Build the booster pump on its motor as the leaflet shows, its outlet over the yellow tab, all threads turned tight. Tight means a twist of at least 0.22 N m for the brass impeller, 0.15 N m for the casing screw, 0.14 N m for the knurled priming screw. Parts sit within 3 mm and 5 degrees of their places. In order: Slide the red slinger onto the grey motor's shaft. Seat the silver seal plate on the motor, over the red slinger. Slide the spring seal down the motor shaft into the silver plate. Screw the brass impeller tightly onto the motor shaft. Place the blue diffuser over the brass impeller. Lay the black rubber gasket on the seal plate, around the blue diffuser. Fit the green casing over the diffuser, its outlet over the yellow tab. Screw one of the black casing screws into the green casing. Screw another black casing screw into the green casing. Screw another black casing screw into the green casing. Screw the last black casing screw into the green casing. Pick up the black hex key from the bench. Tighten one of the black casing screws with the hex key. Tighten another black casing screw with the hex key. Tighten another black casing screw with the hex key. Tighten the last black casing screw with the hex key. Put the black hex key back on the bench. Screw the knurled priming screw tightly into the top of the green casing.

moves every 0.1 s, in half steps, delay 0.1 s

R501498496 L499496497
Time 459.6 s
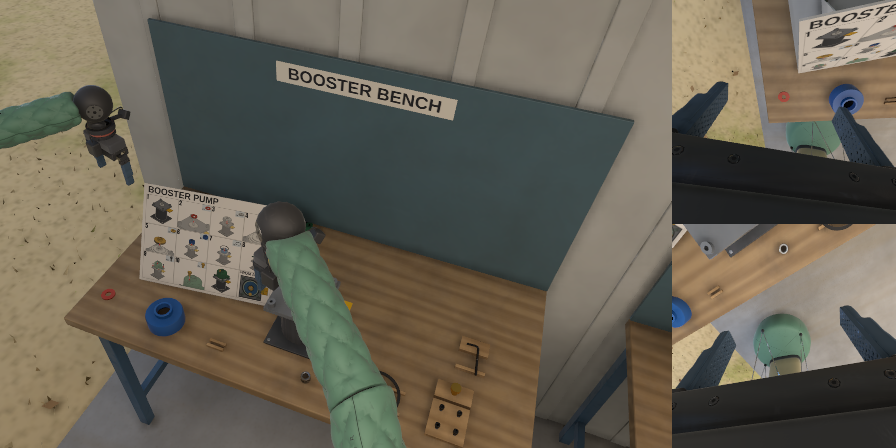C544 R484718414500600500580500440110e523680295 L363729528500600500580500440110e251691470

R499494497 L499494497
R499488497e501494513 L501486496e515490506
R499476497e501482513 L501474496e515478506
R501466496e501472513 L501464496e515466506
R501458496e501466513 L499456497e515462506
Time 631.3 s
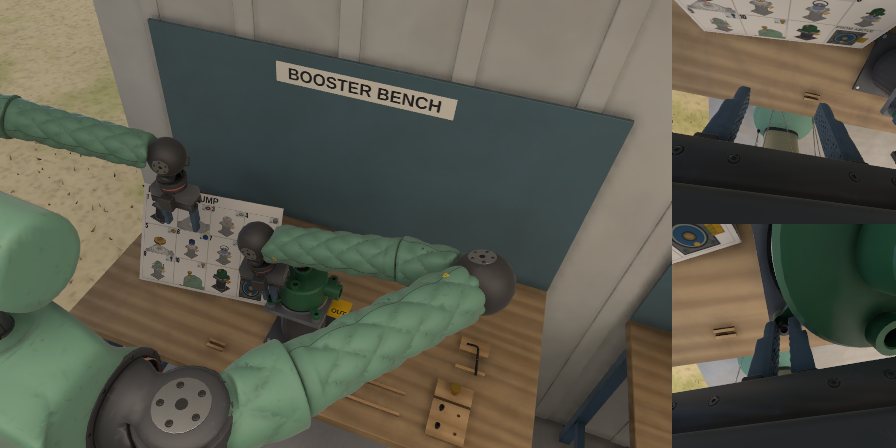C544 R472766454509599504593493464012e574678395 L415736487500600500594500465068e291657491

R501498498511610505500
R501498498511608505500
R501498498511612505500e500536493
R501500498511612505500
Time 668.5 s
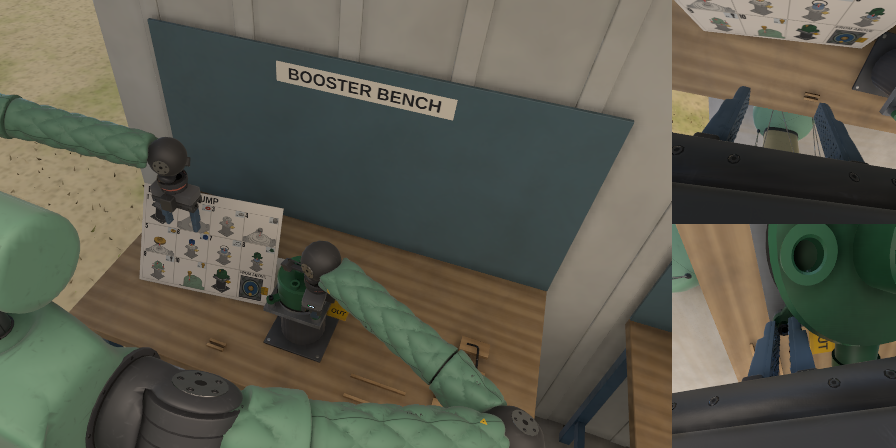C544 R501767443496599510528492596011e584720342 L415736487500600500594500465068e291656491

R498500499500500500500
R498498499500492500500
R498498499502456497500
R498496499504416491500e504484512
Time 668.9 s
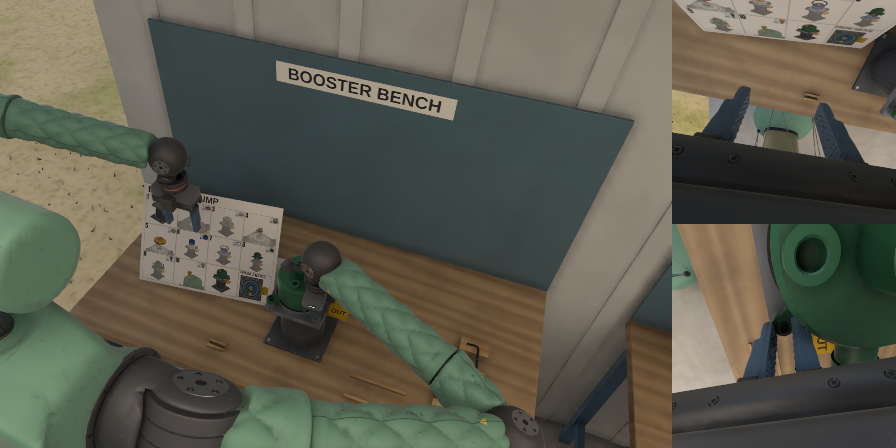C544 R501767443496599509522492597017e584720342 L415736487500600500594500465068e291657491

R498496499505394489500
R498496499505390489500
R498498499504390491500e504484512
R498496499503390488500
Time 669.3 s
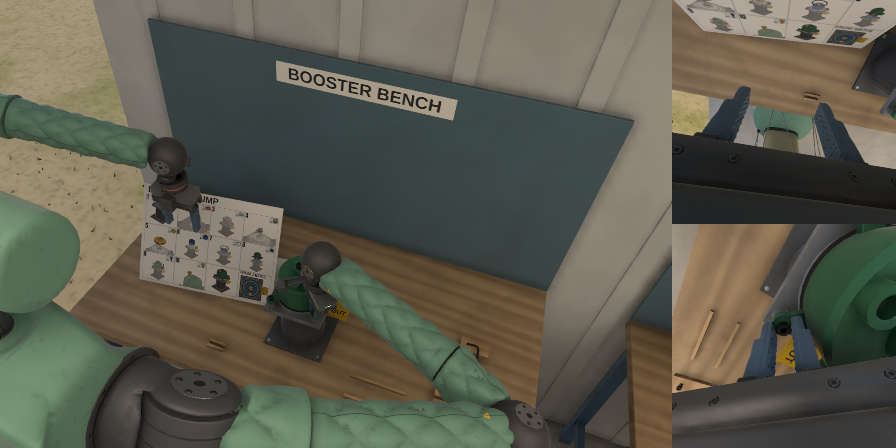C544 R501767443496599510450490586017e585716342 L415736487500600500594500465068e291656491

R498496499505388489500
R497496498505390489500e504482512
R498496499505388489500
R498496499504390491500
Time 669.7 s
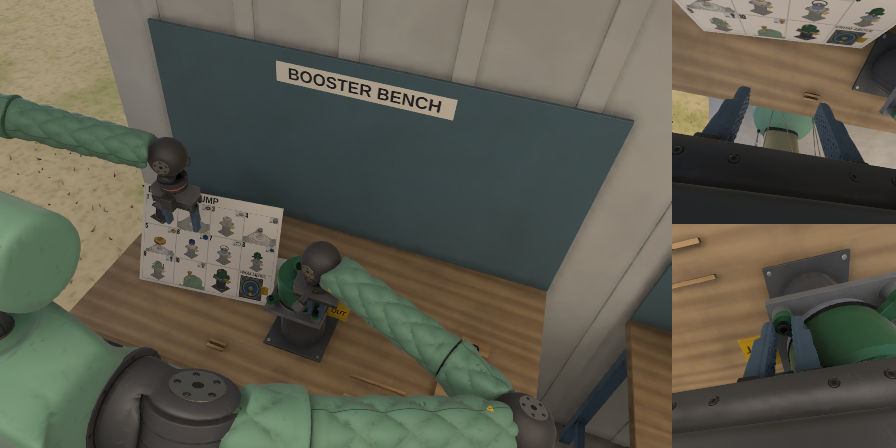C544 R501767443496599510403494523017e587711344 L415736487500600500594500465068e291657491

R498498499504390491500
R497496498505390489500e501486513
R497496498505390489500
R498496499503388488500
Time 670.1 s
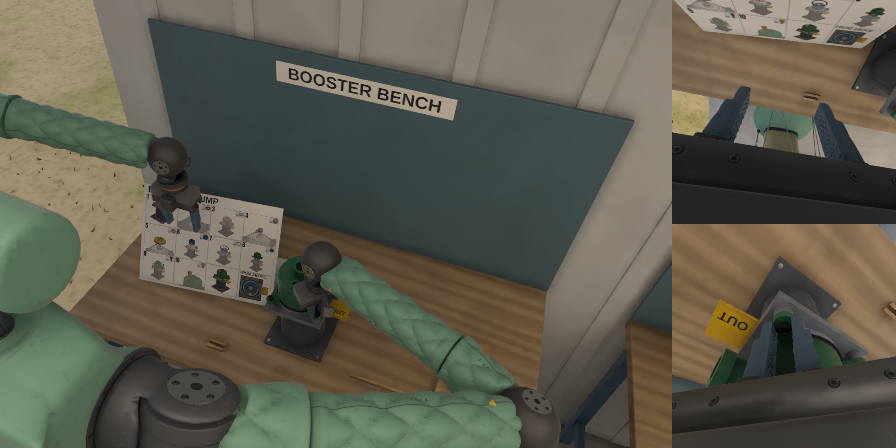C544 R501767443496599510416502446017e587708344 L415736487500600500594500465068e291656491

R498498499502390489500e503486514
R498496499504390491500
R498498499505392489500
R498498499505388489500e501486513
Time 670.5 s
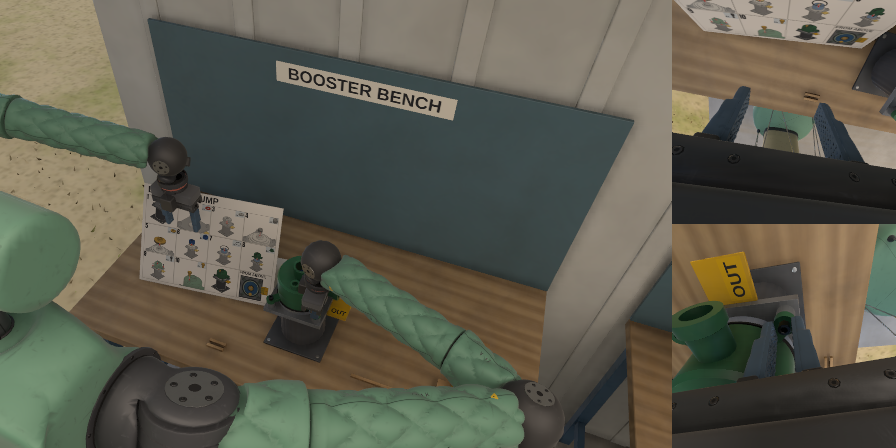C544 R501767443496599509481509402017e588704345 L415736487500600500594500465068e291656491

R497496498504390491500
R498494499505388489500
R498498499505390489500
R498498499503390488500e501484516
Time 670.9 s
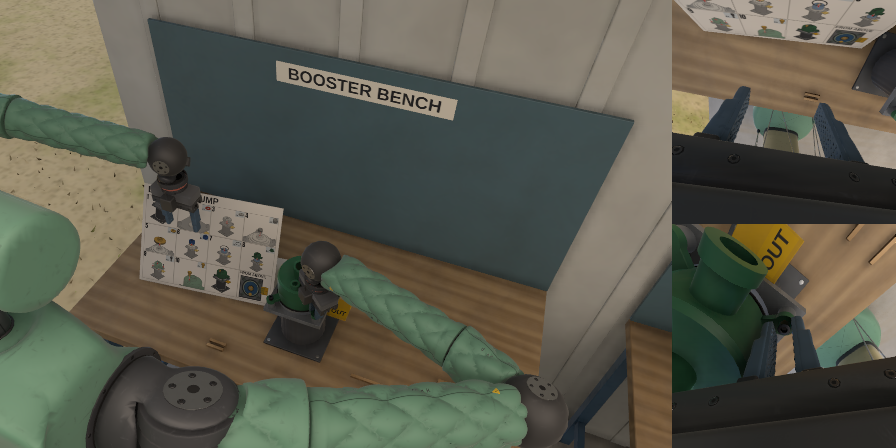C544 R501767443496599510558510419017e589701346 L415736487500600500594500465068e291656491

R498498499503390488500
R498496499504390491500
R497496498504390491500
R497496498504396491500
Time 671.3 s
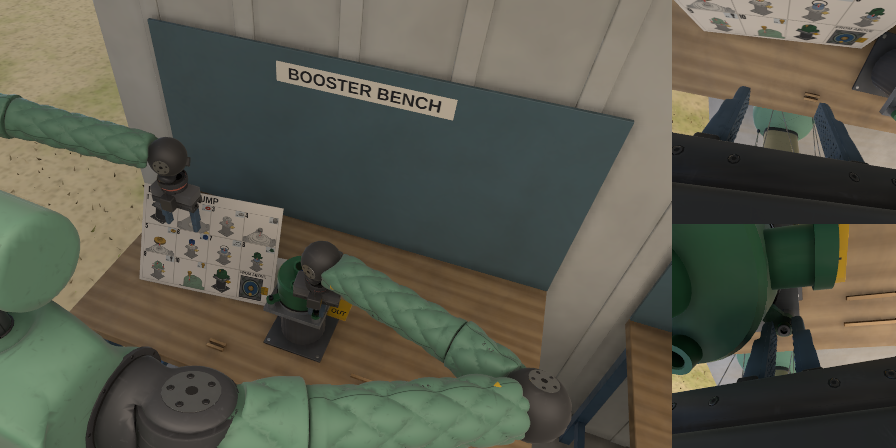C544 R501767443496599510599506485017e589697347 L415736487500600500594500465068e291656491

R497496498503432492500
hold
R498498499
R498498499500500500483
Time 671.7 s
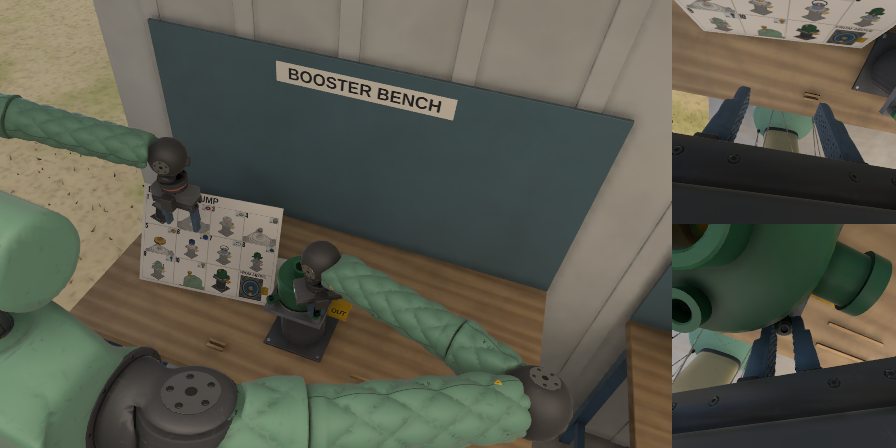C544 R501766443496599510597501524017e589696347 L415736487500600500594500465068e291656491

hold
hold
hold
R498496499500508500500
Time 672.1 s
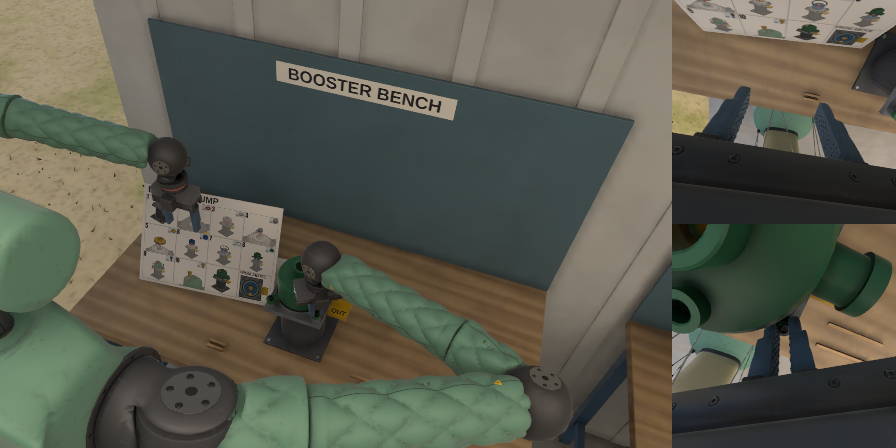C544 R501767443496599510597502524012e589696347 L415736487500600500594500465068e291656491

R498496499498544503500e498504511
R498496499497584508500
R498496499496606509500
R497498498497610512500e495518504
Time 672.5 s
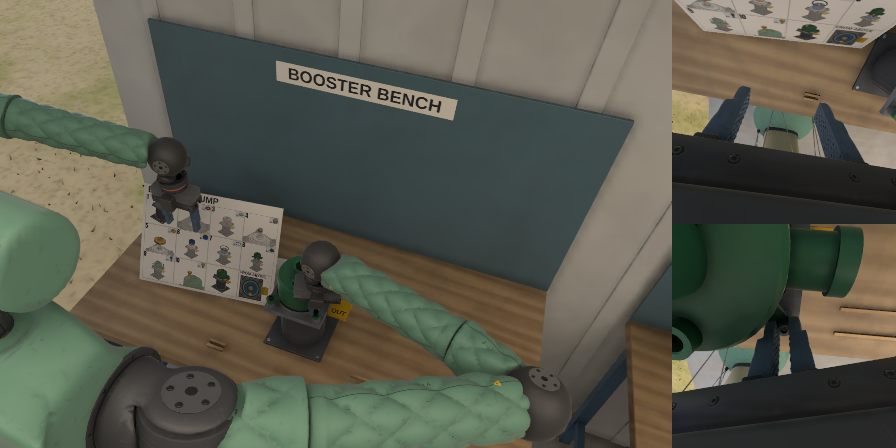C544 R501767443497599510599505484012e589697348 L415736487500600500594500465068e291656491

R497498498497610512500
R497498498497610512500
R497498498497612512500
R496498499498610511500e497514505
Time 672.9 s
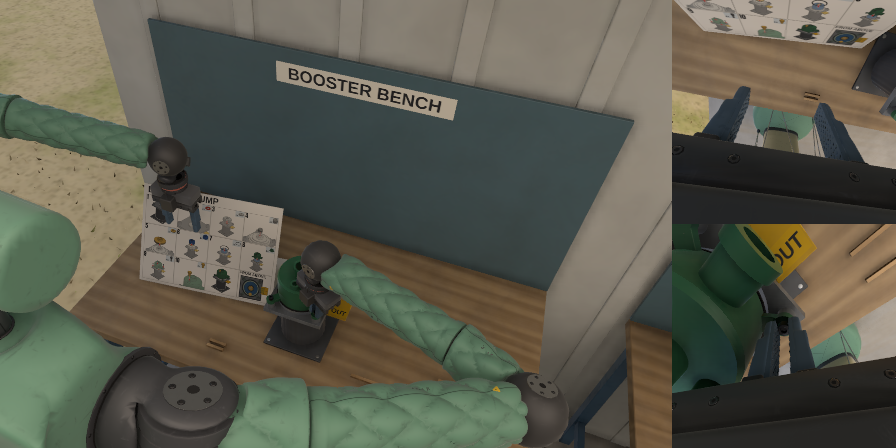C544 R501767443496600509556510418011e589700347 L415736487500600500594500465068e291656491

R496498499498610511500
R496498499497608512500
R497498501497608512500
R497498501498610511500
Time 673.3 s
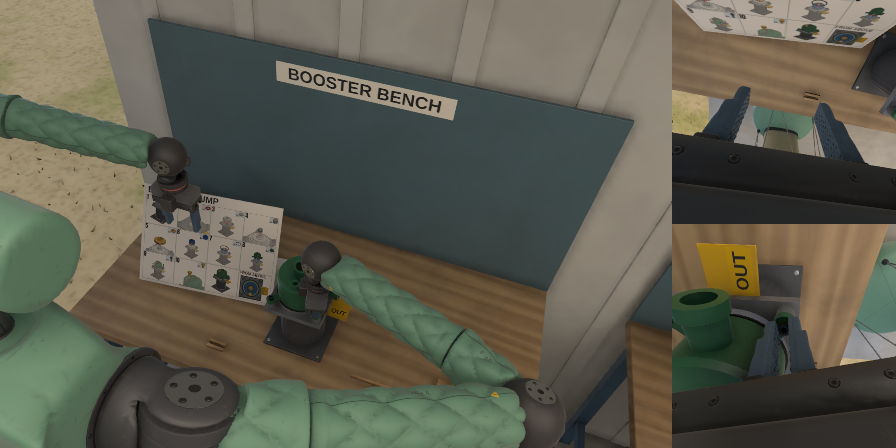C544 R501767443496600509479508402011e588703346 L415736487500600500593500465068e291656491

R497498501498610511500e495516504
R497498501498612511500
R497498501496610509500
R497498501496612509500
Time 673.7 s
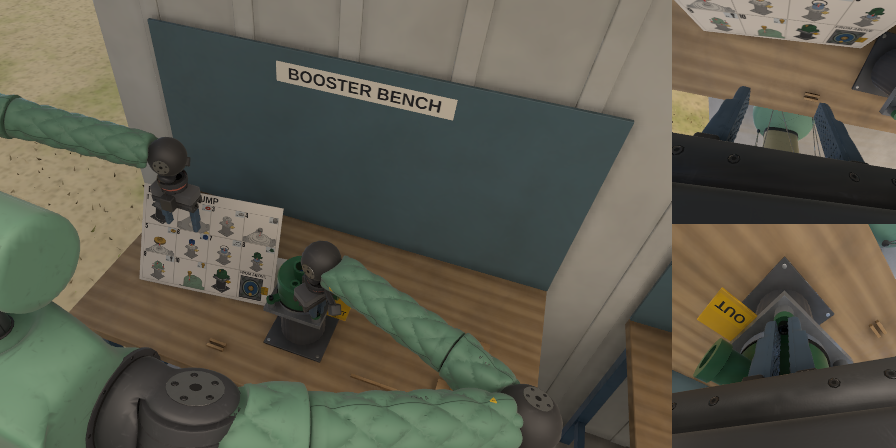C544 R501767443496599510416502447011e588706345 L415736487500600500594500465068e291656491

R497498501498612511500
R497498501498612511500e493522503
R497498501497608512500
R497500501497610512500
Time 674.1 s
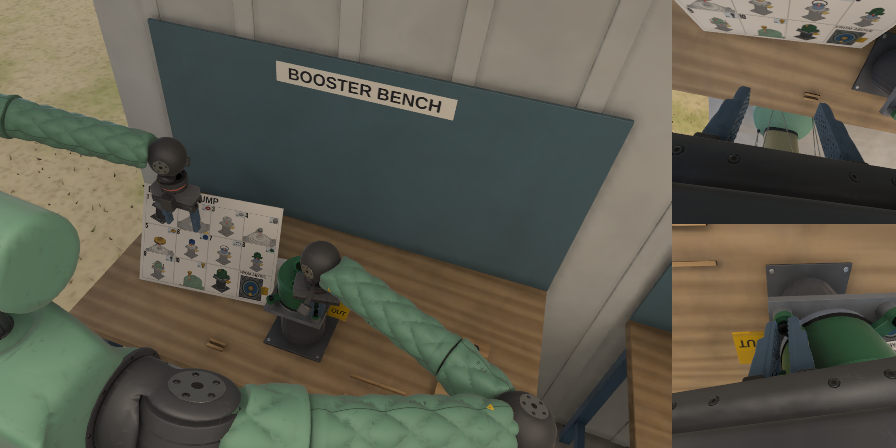C544 R501766443497600509403494524011e587711344 L415736487500600500594500465068e291656491

R497500501498610511500e493520503
R497500501498610511500
R498500499497612512500
R498500499497614512500
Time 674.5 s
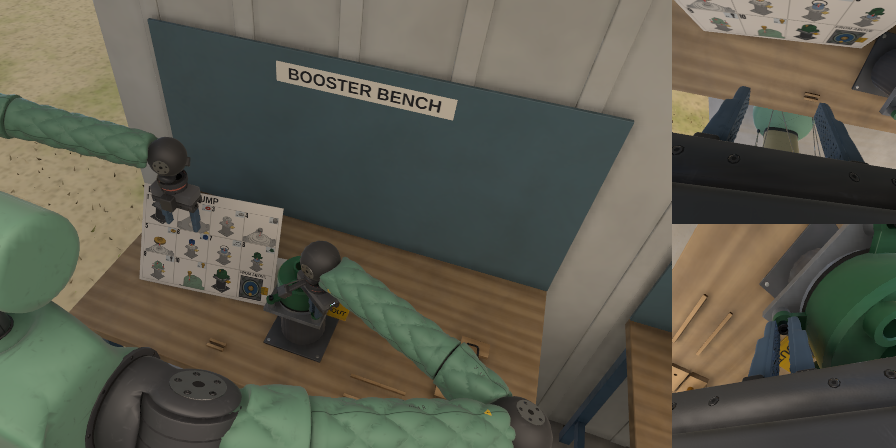C544 R501766443497599510450490586011e586714343 L415736487500600500594500465068e291656491

R498500499495610511500e492524504
R498500499496604509500
R498500499498568506500
hold
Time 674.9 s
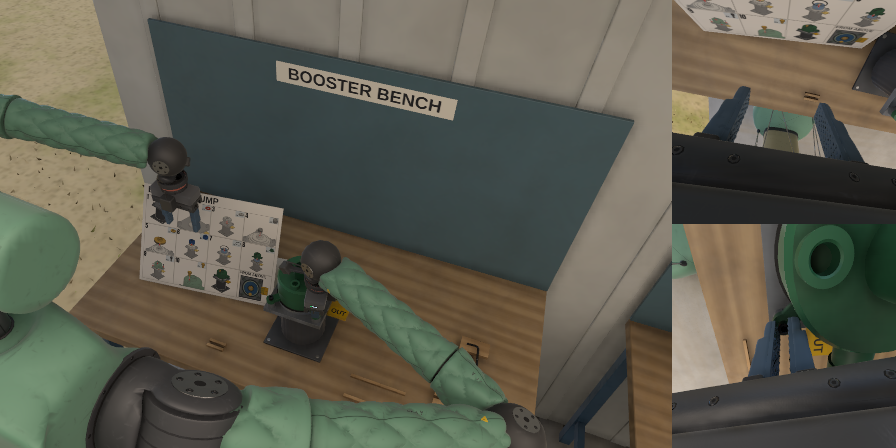C544 R501767443496600509523492597011e584718342 L415736487500600500594500465068e291657491

hold
R498500499500500500500
hold
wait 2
Re505484511
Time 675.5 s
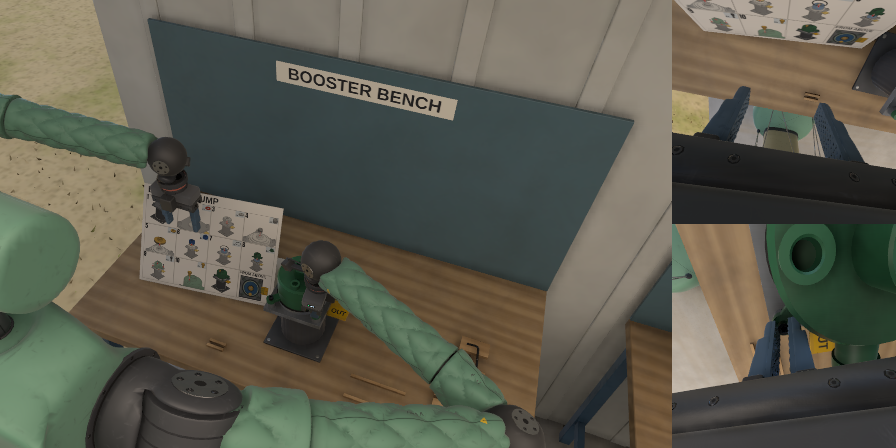C544 R501767443496600509528492596011e584719342 L415736487500600500594500465068e291657491

Re509466516
Re510460517
Re510460517
Re509464516
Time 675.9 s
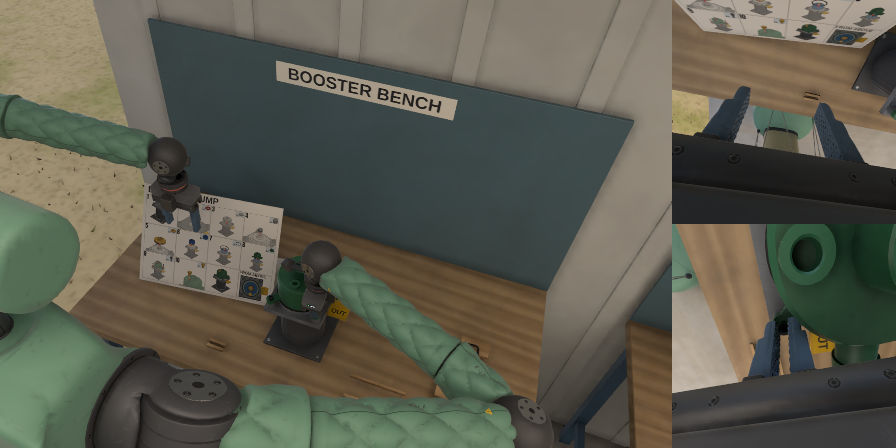C544 R501767443496599509528492596011e586713343 L415736487500600500594500465068e291656491

Re508462517
Re508462517
Re506462519
Re506460519
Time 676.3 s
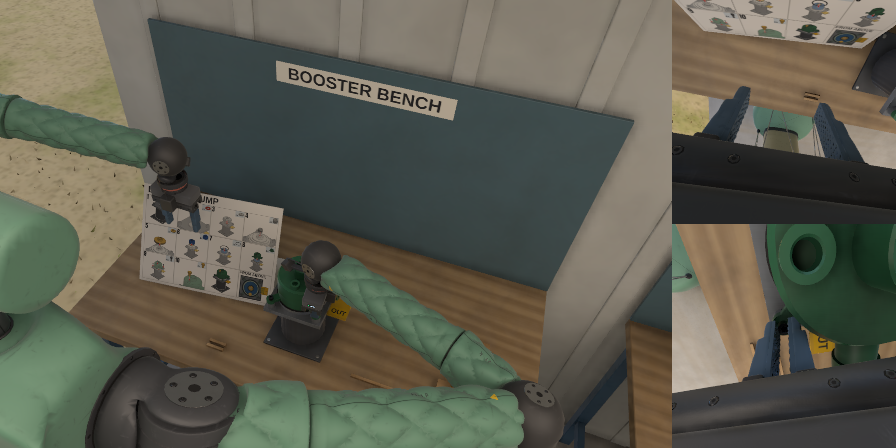C544 R501767443496599509528492596011e588704345 L415736487500600500594500465068e291656491

Re505464518
Re504464519
Re504462519
Re502462521
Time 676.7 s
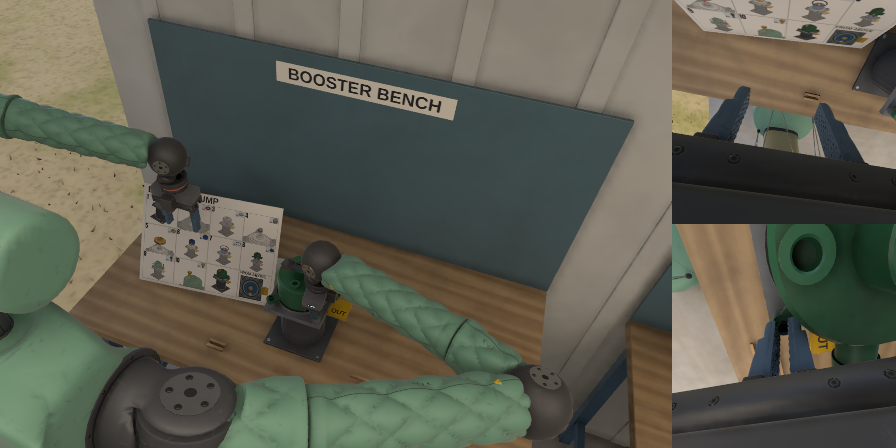C544 R501767443496599509528492596011e589696348 L415736487500600500594500465068e291656491

Re501466520
Re501466520
Re499464523
Re499462523
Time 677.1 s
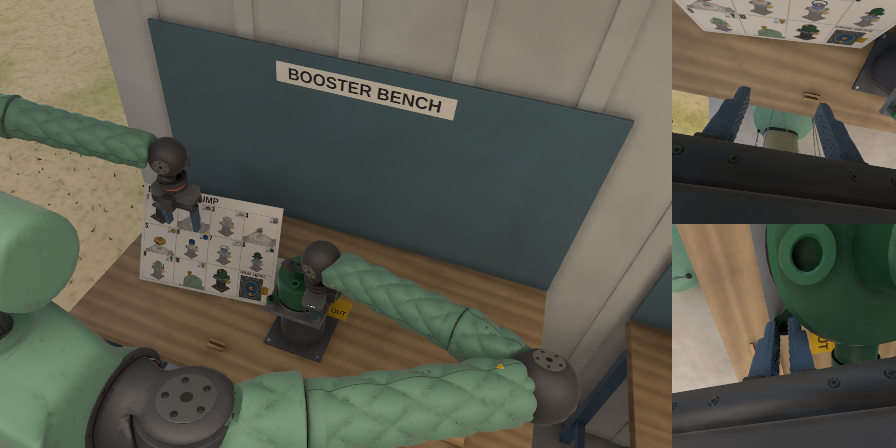C544 R501767443496599509528492596011e590688350 L415736487500600500594500465068e291656491

Re499460523
Re497460525
Re497458525
Re496456527
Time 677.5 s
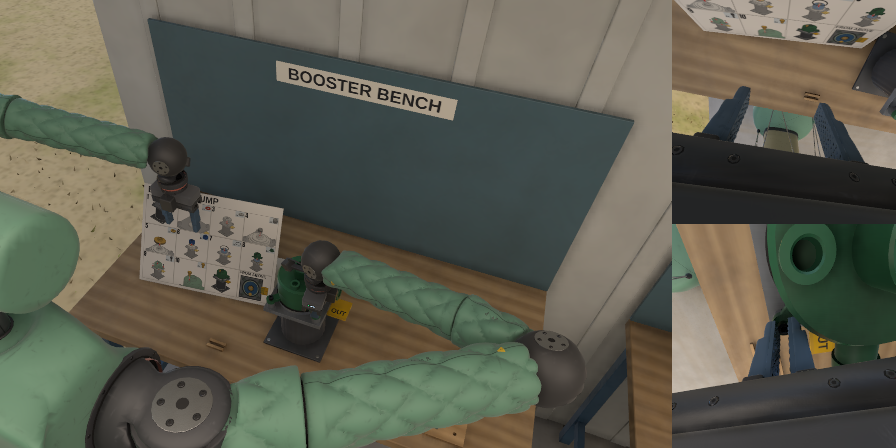C544 R501767443496599509528492596011e590679353 L415736487500600500594500465068e291657491

Re494458527 Le505504503
Re494458527
Re494456527
Re491454530
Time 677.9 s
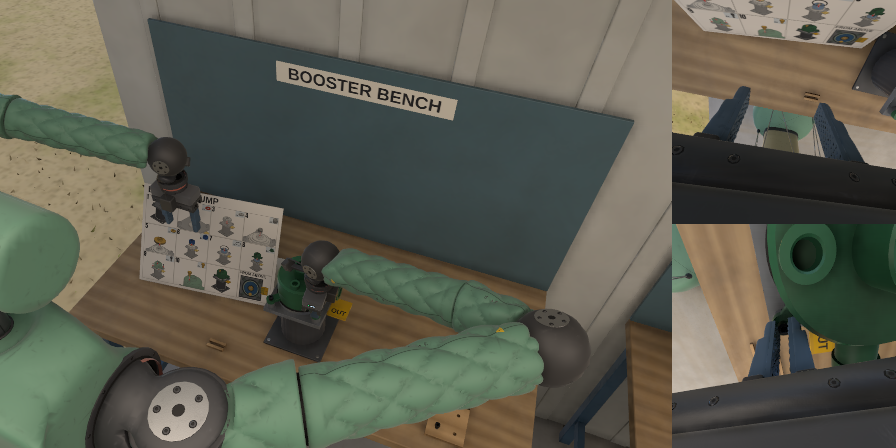C544 R501767443496599509528492596011e590669357 L415736487500600500594500465068e291657491

Re488458531
Re490474525
hold
hold
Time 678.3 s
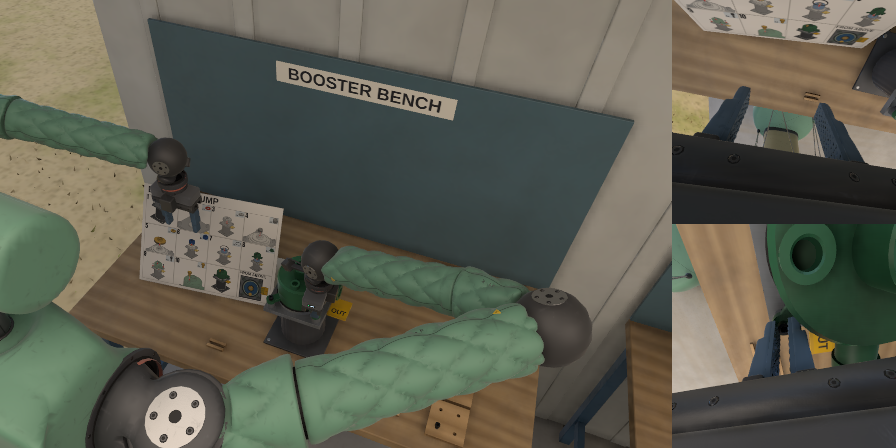C544 R501767443496600509528492596011e588661360 L415736487500600500594500465068e291657491

hold
hold
R498500499501500498510
R498500499501500498507
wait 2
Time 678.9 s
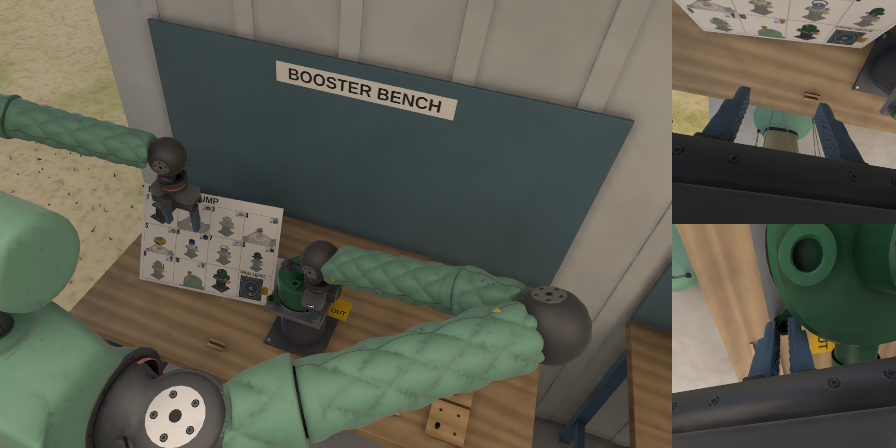C544 R501767443496600509528492596011e588660360 L415736487500600500594500465068e291657491

R498492499
R497476498e503510495
R498454496e507512483
R498426496500498500500e504496481
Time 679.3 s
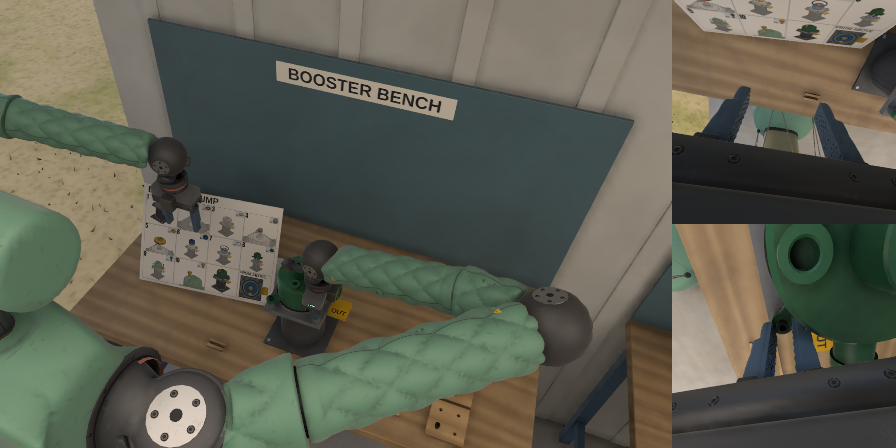C544 R501765443497599509528492596018e588661359 L415736487500600500593500465068e291656491

R502408494500490500512e501470477
R512414486501466498500
R526436479502442494500
R541482468501422491500e510500451
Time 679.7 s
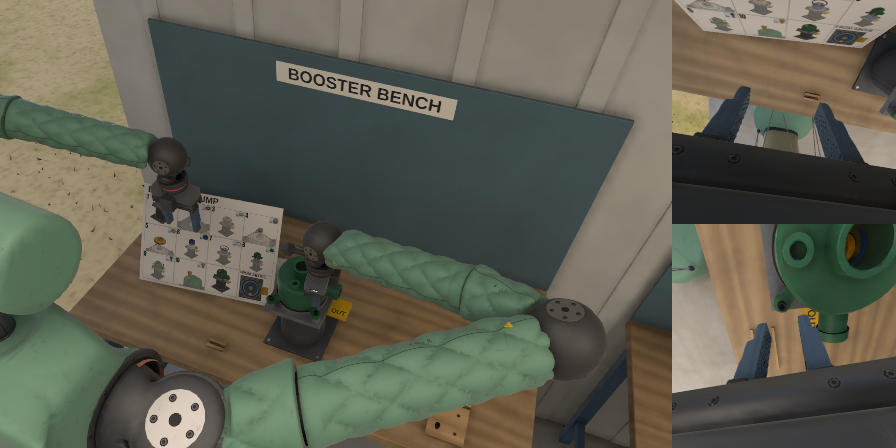C544 R502749442496599510517491598030e590657351 L415736487500600500593500465068e291657491

R552516463501410491500e508512450
R556534461501404491500e509518445
R553538461501402491500e506522448
R553536461501402491500e506522446
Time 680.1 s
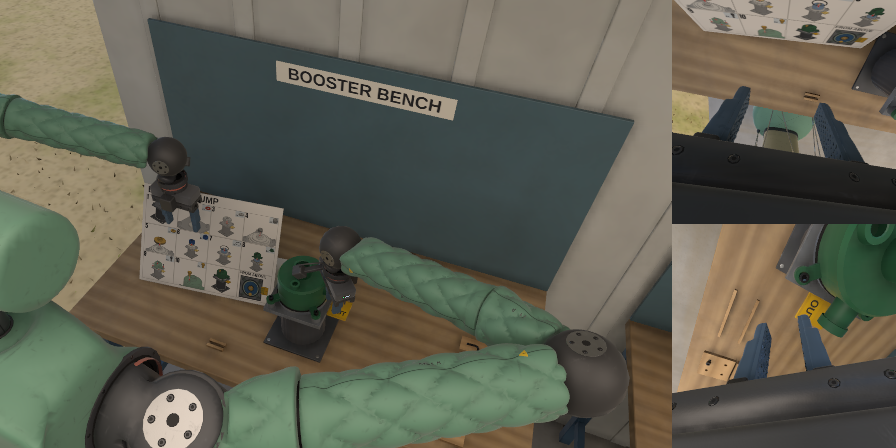C544 R512750435496600508457491590030e592659338 L415736487500600500594500465068e291657491

R552538460501402491500e505522447
R552538460501402491500e503522449
R552536460501404491500e501516452
R554540460500402493500e500514454
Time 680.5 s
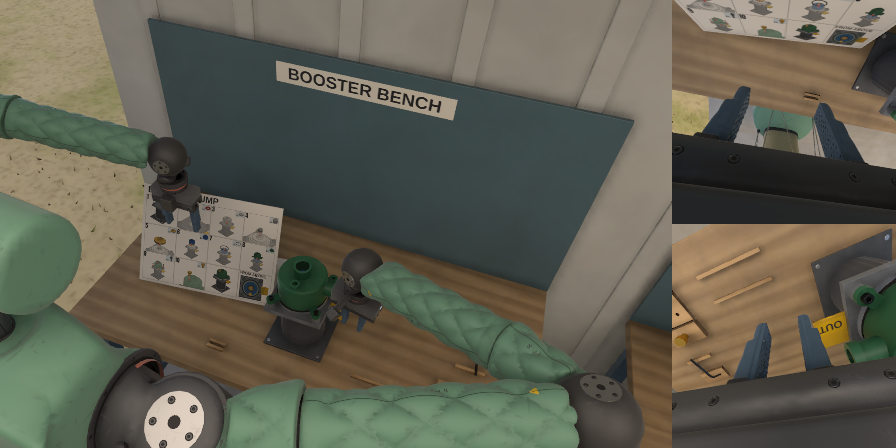C544 R524758427497600507409494541030e593664324 L415736487500600500594500465068e291657491

R553540461500402493500
R553538461500402493500
R552538460500402493500
R553536461500402493500
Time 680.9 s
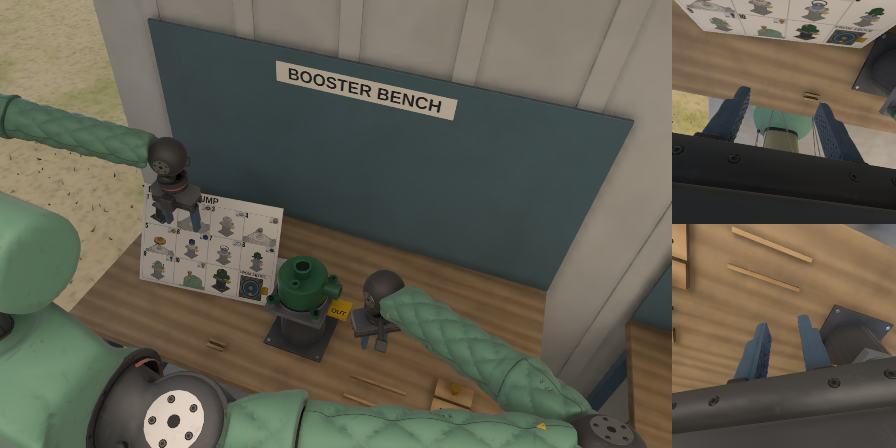C544 R536767419497600505404499472030e593668311 L415736487500600500594500465068e291657491

R553538461500402493500e493510464
R553538461501404496500e494508467
R553538461501402496500
R554538460499402494500
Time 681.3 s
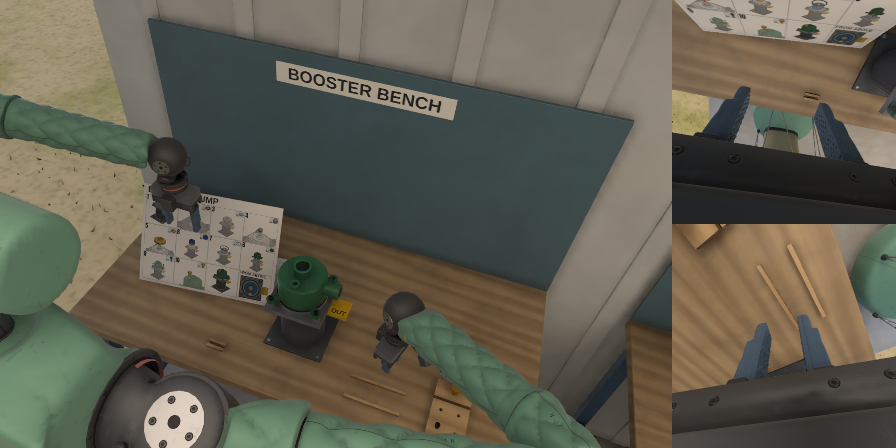C544 R547776411498600504445503417030e591672300 L415736487500600500594500465068e291657491

R552538460499402494500
R553538461498402496500
R553538461498402496500
R553538461499402497500
